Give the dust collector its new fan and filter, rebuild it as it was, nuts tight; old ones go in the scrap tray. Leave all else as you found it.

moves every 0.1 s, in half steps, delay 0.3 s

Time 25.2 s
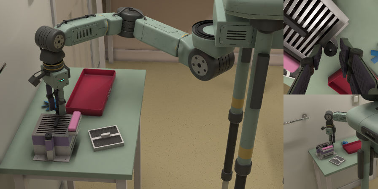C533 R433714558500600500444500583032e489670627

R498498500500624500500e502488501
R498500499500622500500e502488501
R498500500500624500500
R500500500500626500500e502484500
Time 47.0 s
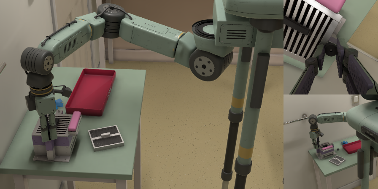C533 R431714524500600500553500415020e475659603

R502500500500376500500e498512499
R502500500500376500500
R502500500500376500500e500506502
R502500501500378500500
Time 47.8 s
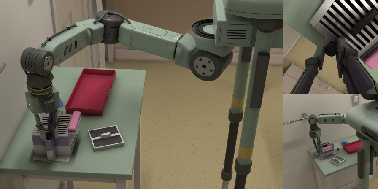C533 R431714523500600500573500568020e474664602

R500500502500376500500e500506502
R500500502500376500500
R500500502500382500511e500506502
R500500502500418500500
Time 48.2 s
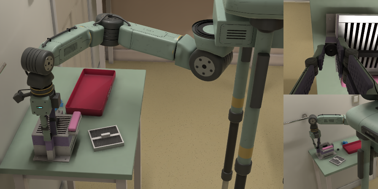C533 R431714523500600500484500599020e473667602

R500500502500456500500
R500500500500484500500
hold
hold
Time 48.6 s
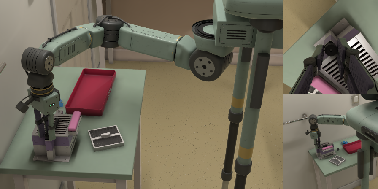C533 R431714524500600500427500568027e473668602

R500500498500550500500e500496500
R500500498500598500500
R500500498500622500500e503488503
R500500500500622500500
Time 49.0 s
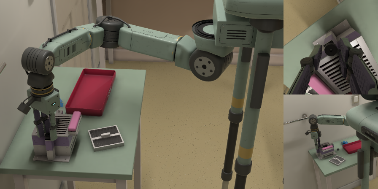C533 R431714524500600500422500563031e473668602

R500498500500624500500e503490503
R500500500500624500500
R498500500500626500500e503490503
R498500500500624500500
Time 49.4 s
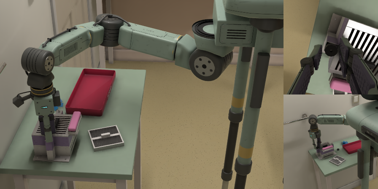C533 R431714524500600500487500599031e474666602

R498500500500624500500e502486501
R500500498500622500500
R500500500500624500500e502484500
R500500500500624500500
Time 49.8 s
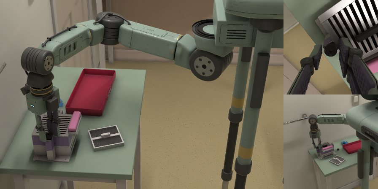C533 R431714524500600500568500573031e474665602

R499500502500624500500e502484500
R498500500500622500500
R500500502500622500500e505480503
R500500500500624500500
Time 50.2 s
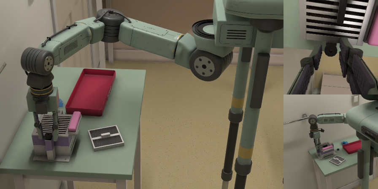C533 R431714524500600500600500494031e474662602

R500500500500622500500e504482501
R500500500500624500500
R500500502500622500500e505484503
R502500501498624500500e504480501
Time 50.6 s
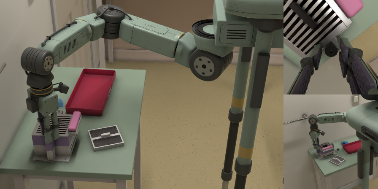C533 R431714524500600500560500420031e475659603

R502500501498624500500
R500500500500624500500e506478501
R500500500500622498500
R500498498500626500500e505474495
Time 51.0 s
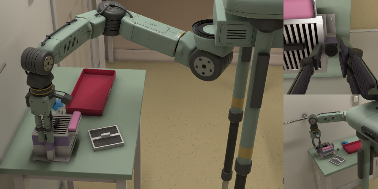C533 R431714524500600500477500403031e475655603

R502500500500624500500
R502500500500616500484e507472496
R502500500500584500500
R500498500500544500500
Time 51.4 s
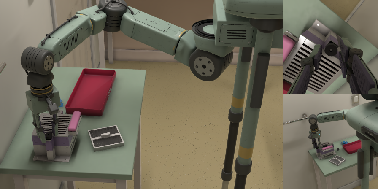C533 R431714524500600500406500465031e477650602

R500500500500514500500
R500500500500504500500
hold
R500500500500500500493
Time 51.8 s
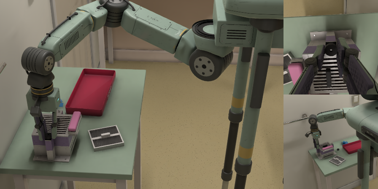C533 R431714524500600500401500514021e477647601

R500500500500492500504
R500500500500450500500
R500500500500406500500e495522505
R500500500500384500500e495522505
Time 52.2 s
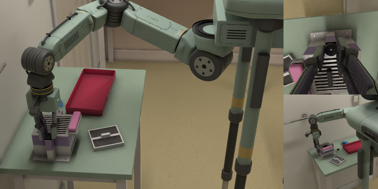C533 R431714524500600500401500516021e477647601

R500500500500380500500
R500500500500376500500e494522501
R500500500500374498500
R500500500500376498500e496520501
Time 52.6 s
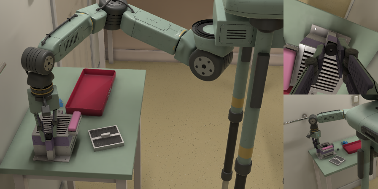C533 R431714524500600500407500463021e477650602

R500500500500376500500
R500500500500378500500e496516499
R502500500500376500500
R502500500500378500500e499514502
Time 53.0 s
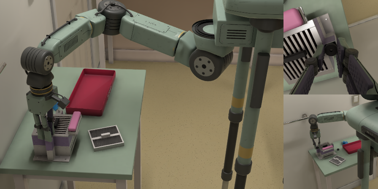C533 R431714524500600500480500402021e475656603

R502500500500376500500
R502500500502378500500e498514500
R502500500502374500500
R502500500502376500500e498510499
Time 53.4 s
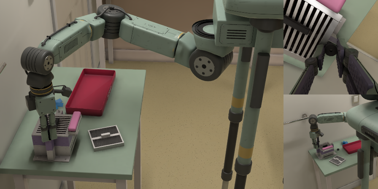C533 R431714524500600500554500416021e475659603

R502500501500378500500
R502500501500376500500e498510499
R500500502500376500500
R500500502500376500500e500506502
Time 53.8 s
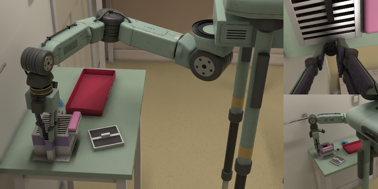C533 R431714523500600500599500487021e474662602

R500500502500378500500
R500500502500376500500e500506502
R500500502500378500500
R500500502500378502500e500506502
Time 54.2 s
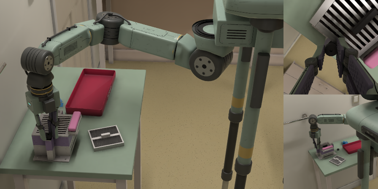C533 R431714523500600500565500576021e474665602

R500500502500376502500
R500500502500378500500e500506502
R500500502500382500511
R500500502500418500500
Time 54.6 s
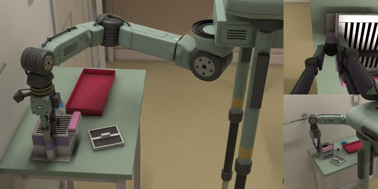C533 R431714523500600500484500599021e474667602

R500500500500454500500
R500500500
hold
hold
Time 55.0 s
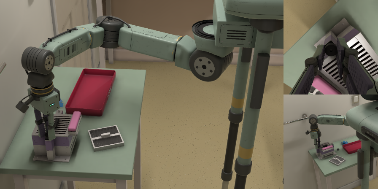C533 R431714524500600500427500568021e473668602

R500500500500500500500
hold
hold
R500500500500548500500e500488498
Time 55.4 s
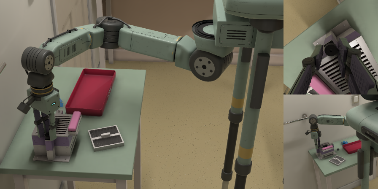C533 R431714524500600500422500563031e473669602

R500500500500598500500
R500500500500624500500e500490498
R500500498500624500500
R500500498500622500500e500492498
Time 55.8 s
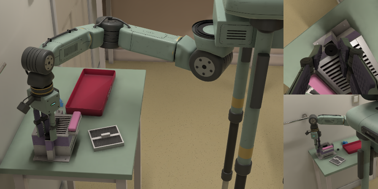C533 R431714524500600500429500571032e473668602

R500500498500622500500e502486501
R500500500500624500500
R498500500500624500500e502488501
R498500500500624500500
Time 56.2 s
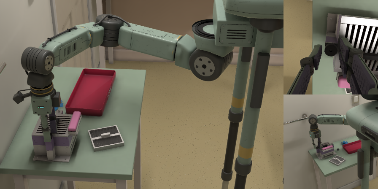C533 R431714523500600500508500600032e473666602

R498500500500626500500e502486501
R500500500500626500500
R500498500500624500500e502488501
R500500500500624500500e502486500
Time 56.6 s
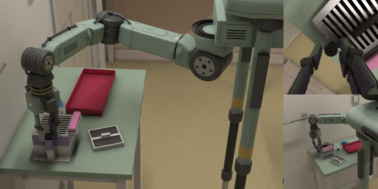C533 R431714523500600500581500558032e474664602

R499500502500624500500
R499500502500622500500e502486500
R500500502498624500500
R500500500498622500500e505482503
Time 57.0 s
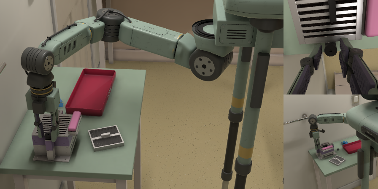C533 R431714523500600500596500473032e474661602

R500500500500622498500
R500498500500624498500e503478497
R502500500500626500500
R502500501500622500500e507476502
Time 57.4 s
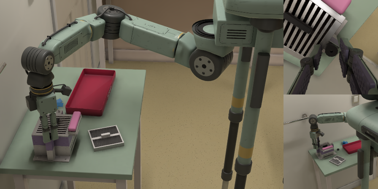C533 R431714524500600500542500409032e475659603

R502500500500624500500
R500500500500624500500e506476499
R500500500500624500500
R500500500500622500500e505476497
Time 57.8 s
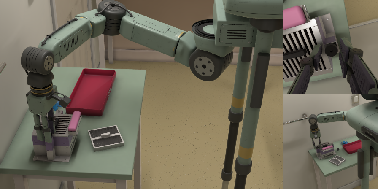C533 R431714524500600500448500415032e476653603

R502500500500618500484
R502498500500582500500
R502500500500546500500e504488499
hold
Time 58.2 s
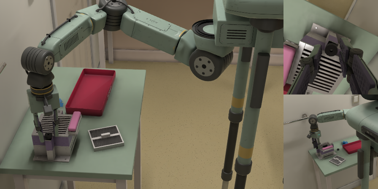C533 R431714524500600500403500475032e477650602

R500500500500504500500
hold
hold
hold
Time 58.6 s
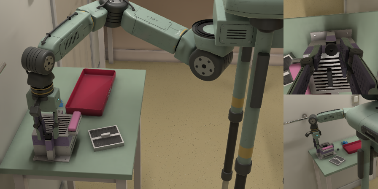C533 R431714524500600500401500515032e477647601

hold
R502500500500452500500
R500500500500402500493e495522503
R500500500500378500504
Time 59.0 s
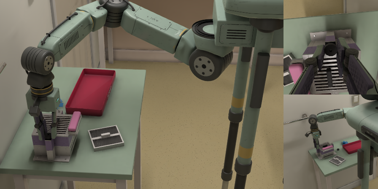C533 R431714524500600500401500516021e477647601

R500500500500374500500e495522503
R500500500500376498500
R502500500500376498500e497520503
R502500500500378500500
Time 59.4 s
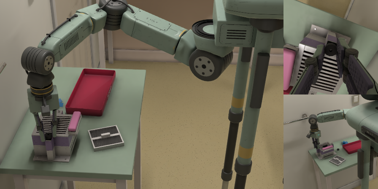C533 R431714524499600500407500462021e476651602

R502500500500374500500e496518501
R502500500500378500500
R500500500502376500500e495516497
R500500502502376500500
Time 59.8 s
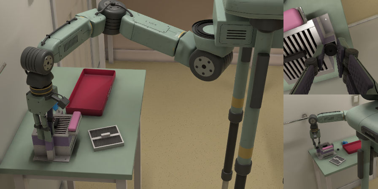C533 R431714524500600500470500405021e476655603

R500500502500376500500e498512500
R500500502500376500500
R500500502500376500500
R500500500500374500500e498514500
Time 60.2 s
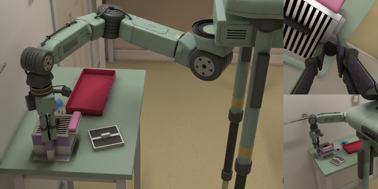C533 R431714523500600500553500416021e475659602

R500500502500376502500
R500500502500378502500e497506497
R500500502500380502500
R500500500500378500500e497510497
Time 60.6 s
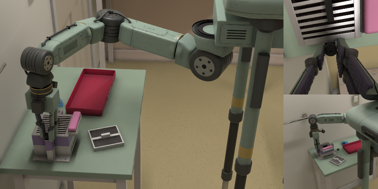C533 R431714523500600499600500499021e474663603

R500500500500376500500
R500500500500378502500e500506502
R500500500500376502500
R500500502500376500500e500506502
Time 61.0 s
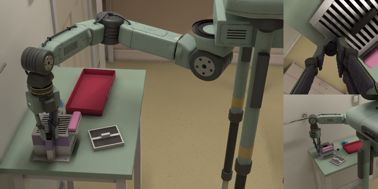C533 R431714523500600500573500568021e474665602

R500500500500378500500
R500500500500376500500e500506502
R500500500500382500511
R500500500500416500500
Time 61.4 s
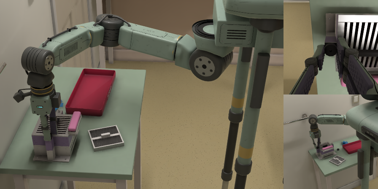C533 R431714524500600500496500600021e474667602

R500500500500456500500
hold
R500500500500496500500
hold
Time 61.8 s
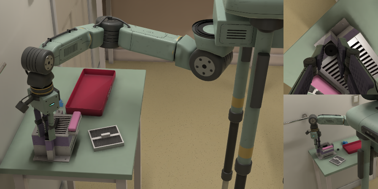C533 R431714524500600500425500566031e473669602

hold
R500500500500550500500e503488503
R500500500500598500500
R500498500500620500500
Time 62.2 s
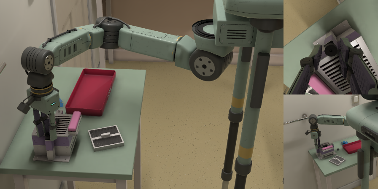C533 R431714524500600500422500563032e473669602

R500500498500622500500e500492498
R500500498500624500500
R500500500500624500500e503486503
R500500500500622500500
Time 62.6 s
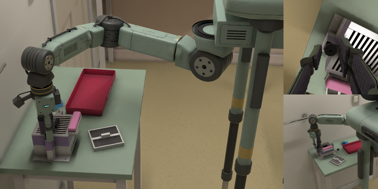C533 R431714524500600500476500597032e473667602

R498500500500624500500e502486501
R498500499500622500500
R498500500500624500500e502488501
R500500500500622500500
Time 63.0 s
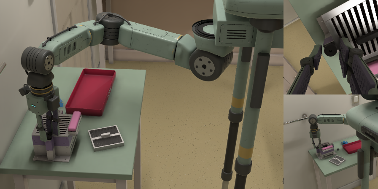C533 R431714523500600500560500580032e474665602

R500500502500624500500e502486501
R500500500500624500500
R499500502500624500500e502484500
R500500500500626500500
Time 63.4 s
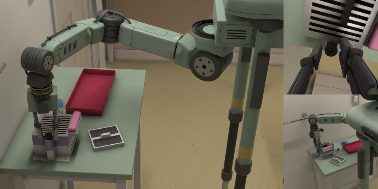C533 R431714523500600500600500506032e474663602

R500498502500622500500e505482503
R500500500498624500500
R500500502500624500500e504482501
R500500502500626500500
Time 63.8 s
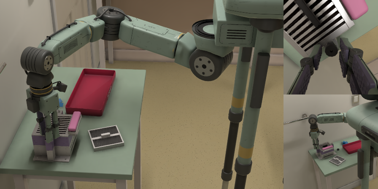C533 R431714524500600500569500427032e474660602

R500498500500624500500e504478499
R502500500498624500500
R502500500500622500500e506476501
R502502500500626498500
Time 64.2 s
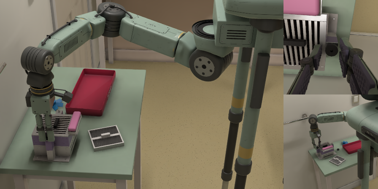C533 R431714524500600500488500401032e475657603

R500500500500622500500e505476497
R500498500500624500500
R502498500500616500484e507472496
R500500500498582500500
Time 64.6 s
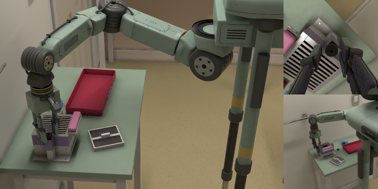C533 R431714524500600500416500446032e476653602

R500500500498546500500
R500500500500516500500
hold
hold
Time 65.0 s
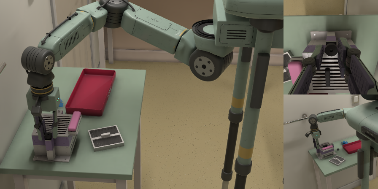C533 R431714524500600500401500514021e477648602

R502500500500500500493
R502500500500500500504
hold
hold
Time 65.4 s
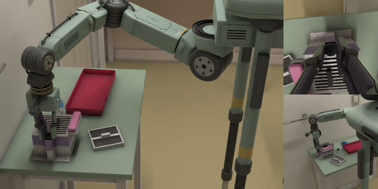C533 R431714524500600500401500516021e477648602

R500500500500450500500
R500500500500400500500e495520503
R500500500500376500500
R500500500500374500500e495522503
R500500500500374500500
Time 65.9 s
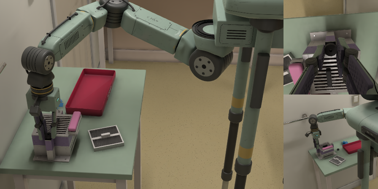C533 R431714524500600500400500495021e477650602

R500500500500374500500e497520503
R500500500500374500500
R500500500502374500500e496518499
R500500500502374500500
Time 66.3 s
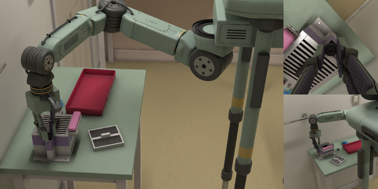C533 R431714524499600500432499426021e476653603

R500500502500376500500e496516499
R500500502500376500500
R500500500500374500500e498512500
R500500500502376500500
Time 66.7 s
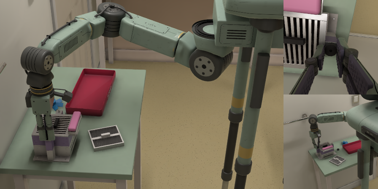C533 R431714524500600500515500401021e475658603

R500500500502376501500e498512499
R500500502500376500500
R500500502500376500500e498512499
R500500502500374500500
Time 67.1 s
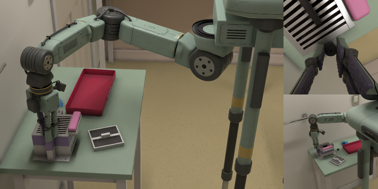C533 R431714523500600500586500450021e474661602

R500500500500376502500e500504502
R500498500500376502500
R500498500500378500500
R500498500500374500500e498512499
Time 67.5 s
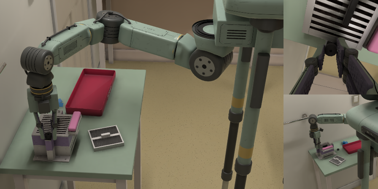C533 R431714523500600500589500545021e474664602

R500500502500376500500
R500498502500374500500e500502500
R500498500500374500500
R500498500500374500500e500504500
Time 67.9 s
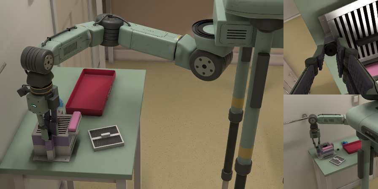C533 R431713523500600500522500598020e473666602

R500498500500384500500
R500500502500426500500
hold
hold
